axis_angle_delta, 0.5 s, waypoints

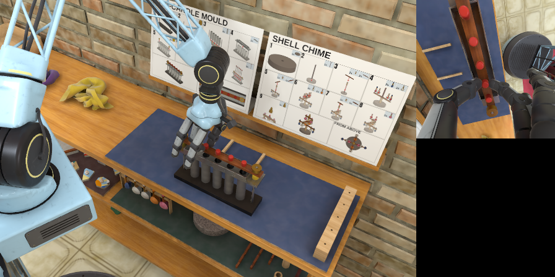R 583 18 201, -6 0 -100, -99 -12 6, 12, tips 0 -20 176, 30 95 177, 0 16 178, -30 95 176. Camera 79 -702 1078, 42 58 -70, 82 -57 1

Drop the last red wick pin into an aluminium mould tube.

position: -0.5 -0.2 3.2; gripper: 2.9; thumb: 0.0 -1.1 -0.1; index: 0.0 1.5 -0.9; middle: 0.0 1.2 -0.1; ring: 0.0 1.5 -0.8
